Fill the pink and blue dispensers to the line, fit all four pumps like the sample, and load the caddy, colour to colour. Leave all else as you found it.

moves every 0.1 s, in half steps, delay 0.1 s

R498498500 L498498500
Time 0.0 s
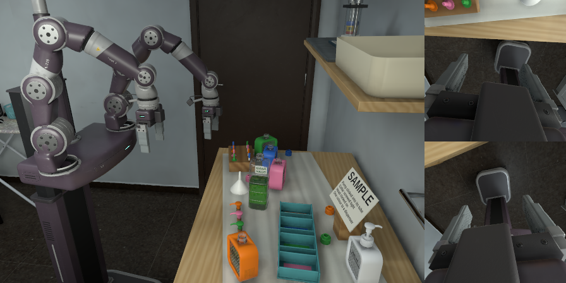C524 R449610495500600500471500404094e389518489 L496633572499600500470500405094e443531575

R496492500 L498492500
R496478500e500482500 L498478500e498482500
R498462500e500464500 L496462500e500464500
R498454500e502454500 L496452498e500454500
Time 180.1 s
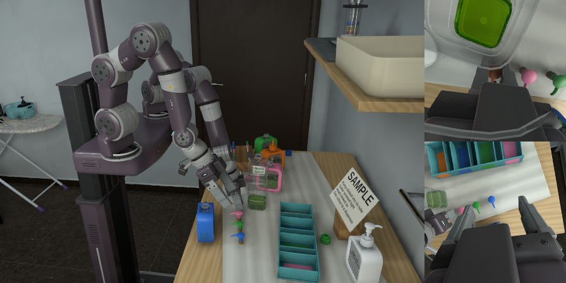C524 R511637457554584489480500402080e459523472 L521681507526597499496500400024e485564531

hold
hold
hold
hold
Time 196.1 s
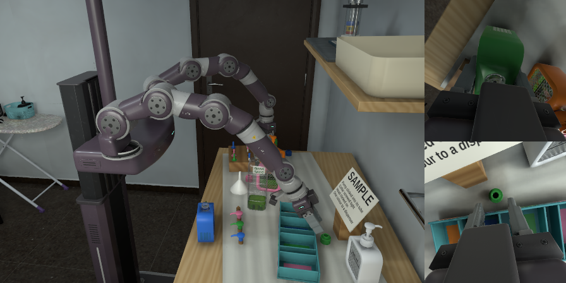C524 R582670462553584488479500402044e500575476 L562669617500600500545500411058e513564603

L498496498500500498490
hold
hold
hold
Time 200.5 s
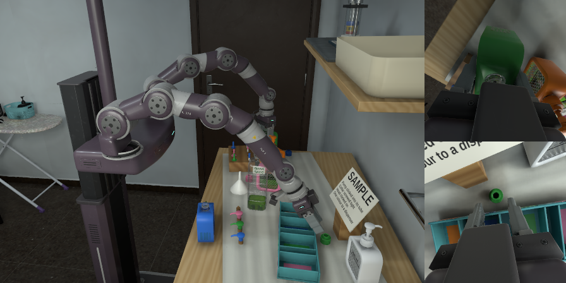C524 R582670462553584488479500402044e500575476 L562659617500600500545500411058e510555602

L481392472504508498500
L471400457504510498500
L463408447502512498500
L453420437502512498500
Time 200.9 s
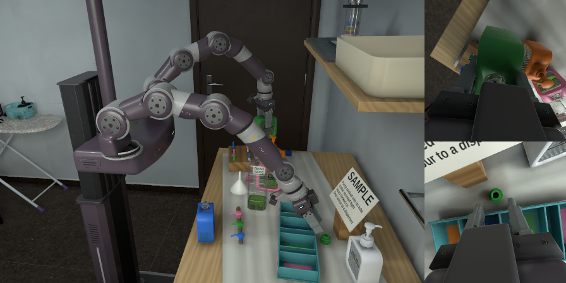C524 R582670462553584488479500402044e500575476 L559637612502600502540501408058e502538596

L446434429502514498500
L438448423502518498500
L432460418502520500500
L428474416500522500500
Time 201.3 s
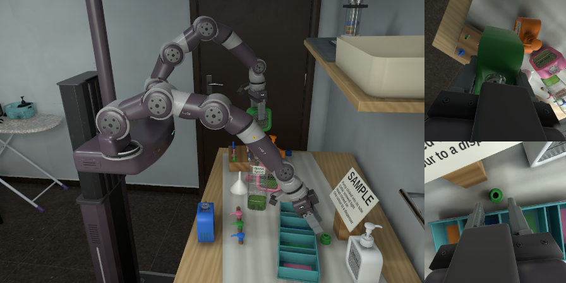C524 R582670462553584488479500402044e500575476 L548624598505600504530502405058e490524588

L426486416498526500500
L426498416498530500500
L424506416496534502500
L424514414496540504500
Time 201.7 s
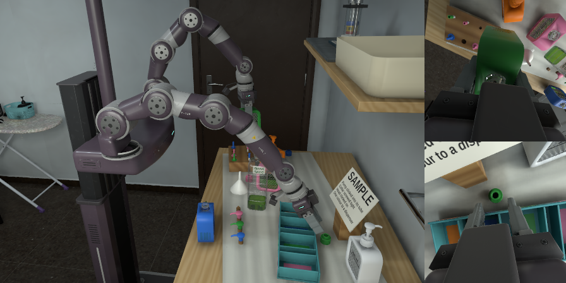C524 R582670462553584488479500402044e500575476 L533621581507600503512502401058e478516580

L428520416496544504500
L430528416498550506500
L432534416500554506500
L436540417502560506500
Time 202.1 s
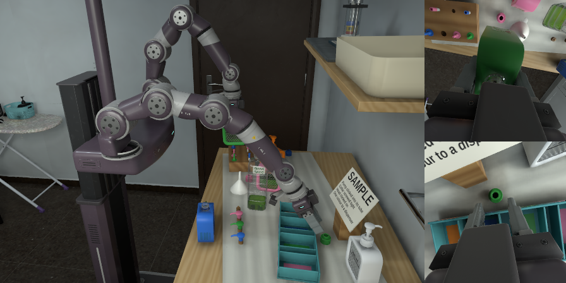C524 R582670462553584488479500402044e500575476 L518625564504600500481500402058e472514574

L440544419502564504500
L444552419502568502500
L450556421504572502500
L458560421504574502500
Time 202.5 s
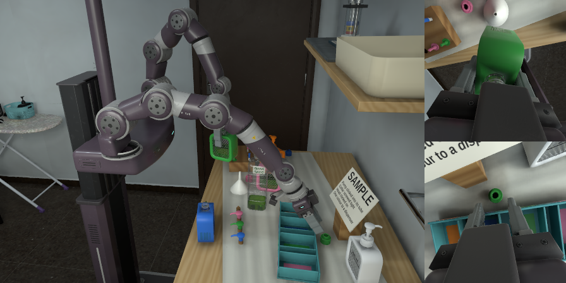C524 R582670462553584488479500402044e500575476 L506635547502600501440502420058e473517563

L462564421504576502500
L466566425502574502500
L470566429498570502500
L473564437496562502500
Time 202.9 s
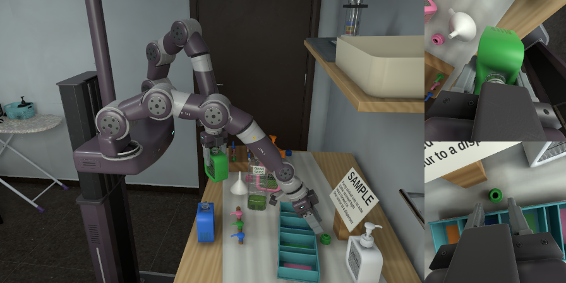C524 R582670462553584489479500402044e500575476 L498649532501600504408503461058e477527548

L479560450496552502500
L485556466496540502500
L490550480496526502500
L496530492498514500500
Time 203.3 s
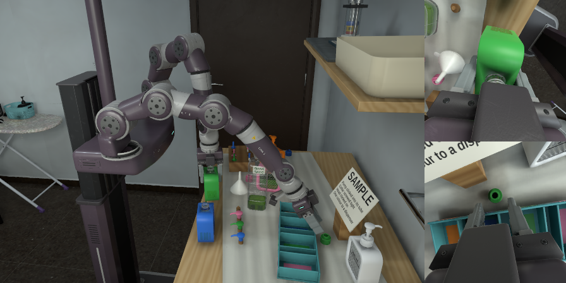C524 R582670462553584489479500402044e500575476 L494662521501600501400501498058e479538537

hold
hold
L496498502
hold
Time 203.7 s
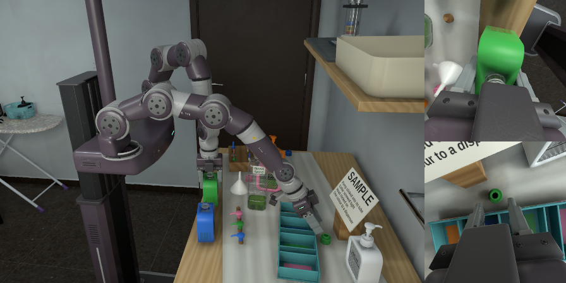C524 R582670462553584489479500402044e500575476 L494666520500600500400500504058e480541535

hold
hold
hold
hold
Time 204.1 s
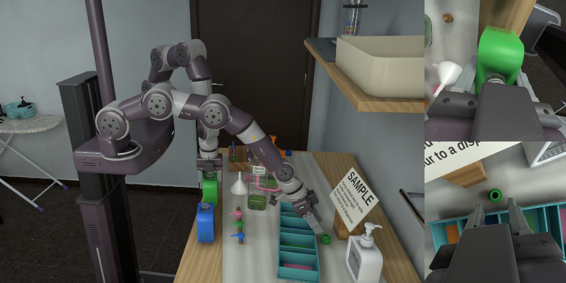C524 R582670462553584489479500402044e500575476 L494666520500600500400500504058e481541534

hold
hold
hold
hold
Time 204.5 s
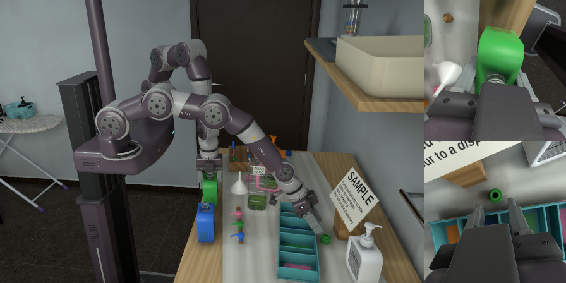C524 R582670462553584489479500402044e500575476 L494666520500600500400500504058e480541534

hold
hold
hold
hold
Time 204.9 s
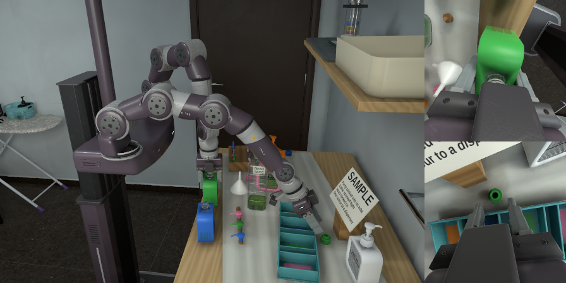C524 R582670462553584489479500402044e500575476 L494666520500600500400500504058e480541534

hold
hold
hold
hold
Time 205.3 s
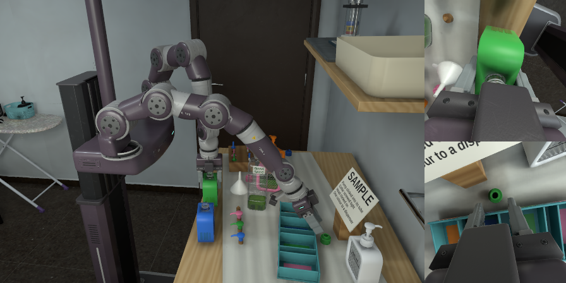C524 R582670462553584489479500402044e500575476 L494666520500600500400500504058e480541534

hold
hold
hold
hold
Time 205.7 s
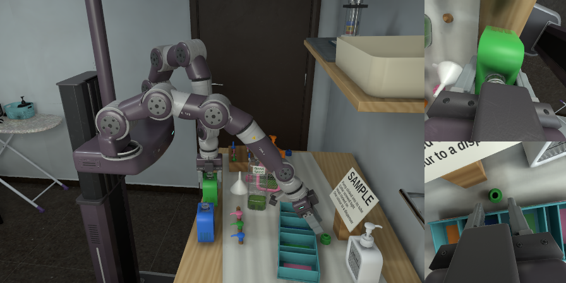C524 R582670462553584489479500402044e500575476 L494666520500600500400500504058e480541534

hold
hold
hold
hold
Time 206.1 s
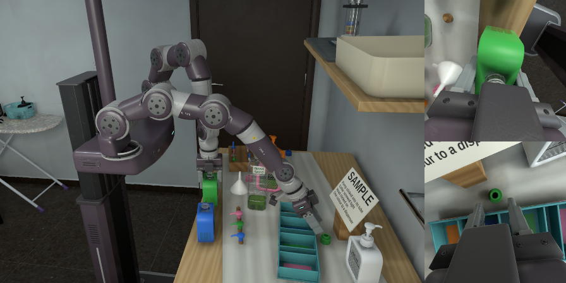C524 R582670462553584489479500402044e500575476 L494666520500600500400500504058e480541534

hold
hold
hold
hold
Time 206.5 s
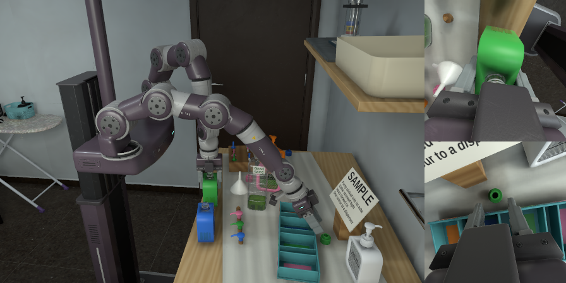C524 R582670462553584489479500402044e500575476 L494666520500600500400500504058e480541534

hold
hold
hold
hold
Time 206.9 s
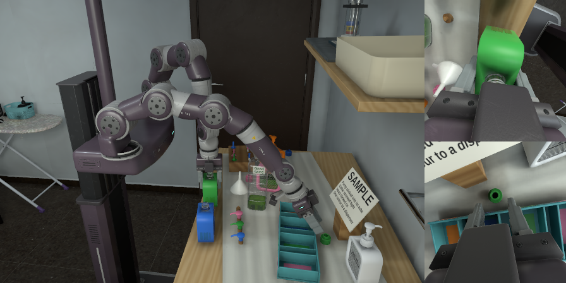C524 R582670462553584489479500402044e500575476 L494666520500600500400500504058e480541534

hold
hold
hold
hold
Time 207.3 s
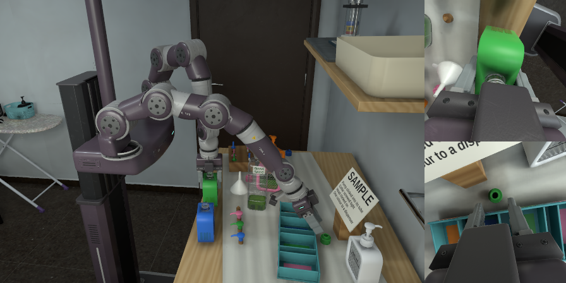C524 R582670462553584489479500402044e500575476 L494666520500600500400500504058e480541534

L500510498
L500522496
L500524498
L500516500
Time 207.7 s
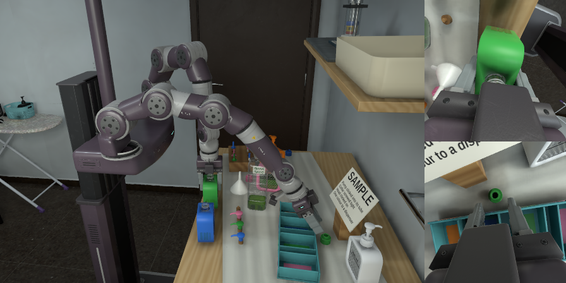C524 R582670462553584489479500402044e500575476 L494669519500600500400500504058e481544533

L498510502
L498506502500500500522
L498504502
hold
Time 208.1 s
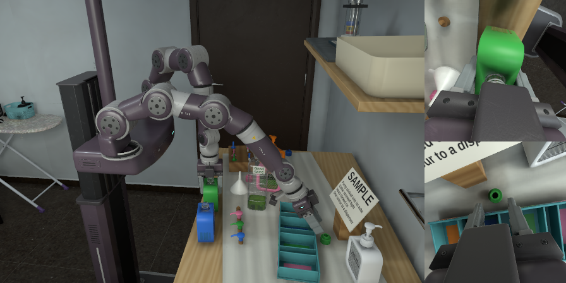C524 R582670462553584489479500402044e500575476 L494672519500600500400500504060e482546532

hold
hold
hold
hold
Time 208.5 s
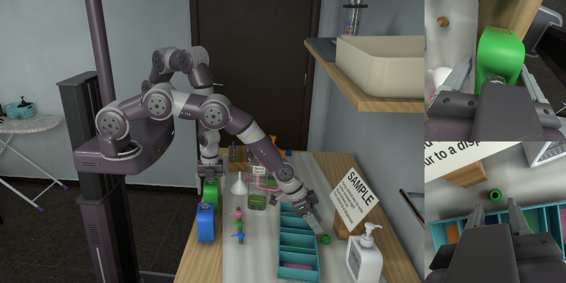C524 R582670462553584489479500402044e500575476 L494672519500600500400500504080e483547532

hold
L498500504
hold
hold
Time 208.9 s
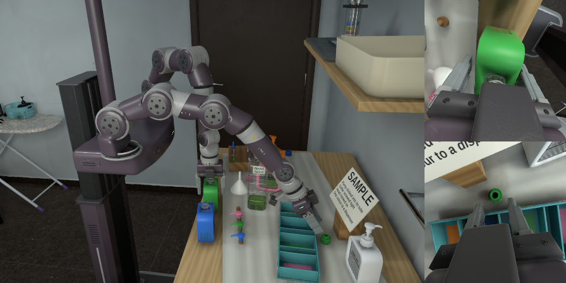C524 R582670462553584489479500402044e500575476 L494672519500600500400500504080e483547532

hold
hold
L498498502
hold
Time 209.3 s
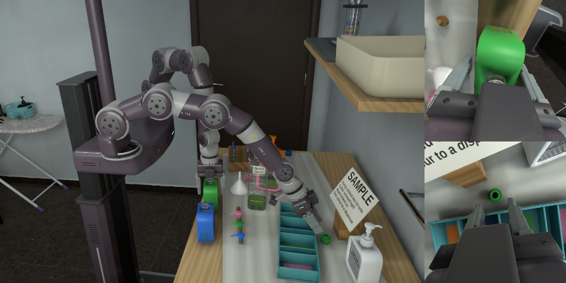C524 R582670462553584489479500402044e500575476 L494672519500600500400500504080e483547532

L498486502
L498458502
L498432502500498500500
L498414502498494500500
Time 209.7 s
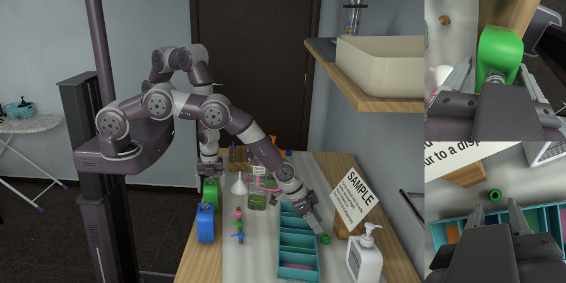C524 R582670462553584489479500402044e500575476 L494669519500600500400500504080e481544533

L502414514498484500460
L511426532498466498460
L521450556498450496464
L528476581498438496500
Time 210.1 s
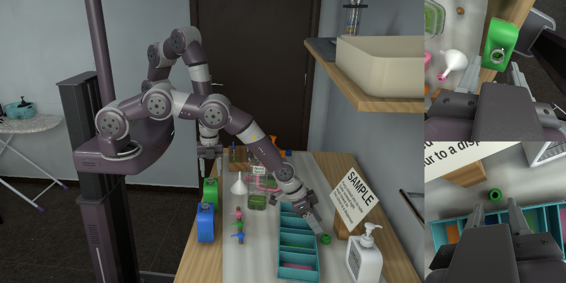C524 R582670462553584489479500402044e500575476 L495652522501600499400501492040e476530542

L534500595496428494500
L536512601496422494500
L538514603496418492500
L538514605496416492500
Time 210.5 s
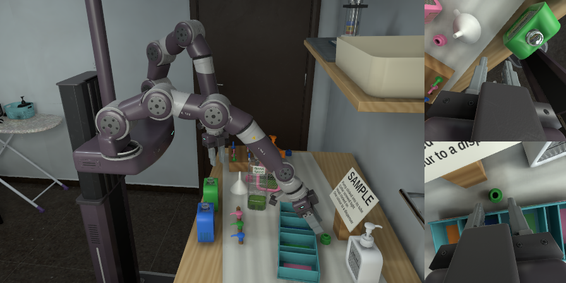C524 R582670462553584489479500402044e500575476 L502651540506600497416503446030e480527554

L538514605496416492500
L538514605496416492500
L538512603496418492500
L536510599496422492500
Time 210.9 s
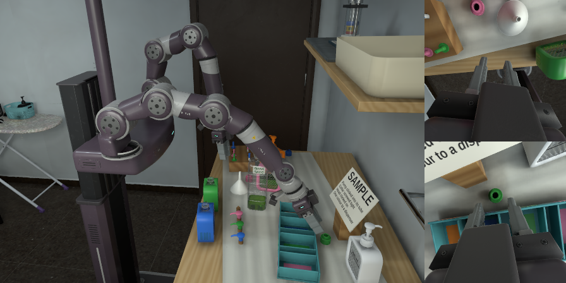C524 R582670462553584489479500402044e500575476 L511654561512599499462504408030e482531568

L534510595498430494500
L530508587498442494500
L526504577498452496500
L523500565500460496500
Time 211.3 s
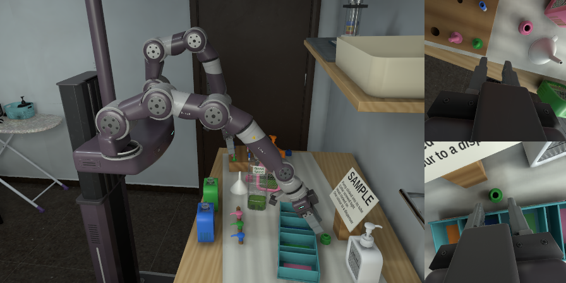C524 R582670462553584489479500402044e500575476 L518657579516599503510501401030e483535579

L517500548500472496500
L507498524
L500498508
hold
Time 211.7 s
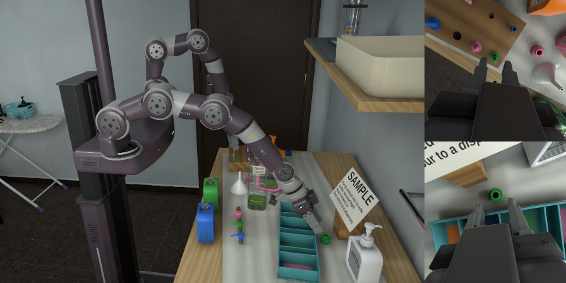C524 R582670462553584488479500402044e500575476 L522657589517598505530499405030e484536584

hold
hold
L500498500500498500500
L500498498
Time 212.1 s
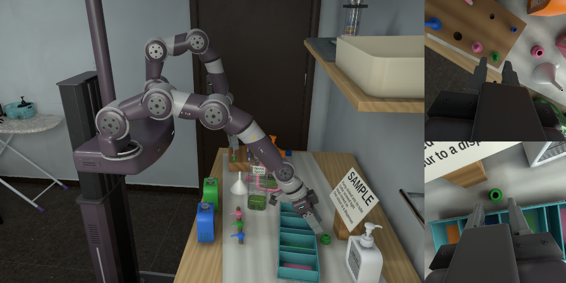C524 R582670462553584489479500402044e500575476 L522657589517598505530500405030e484537584

hold
hold
hold
hold
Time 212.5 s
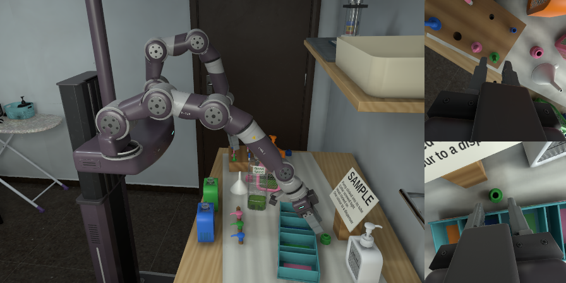C524 R582670462553584489479500402044e500575476 L522657589517598505531500405030e484537584

hold
hold
L500520500
L500540500
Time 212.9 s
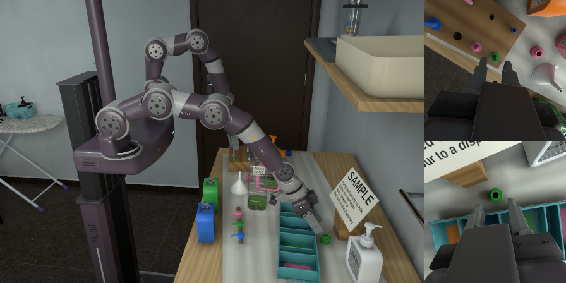C524 R582670462553584488479500402044e500575476 L522657589517598505531500405030e484537584

L498546500
L498540500
L498530500
L498520500
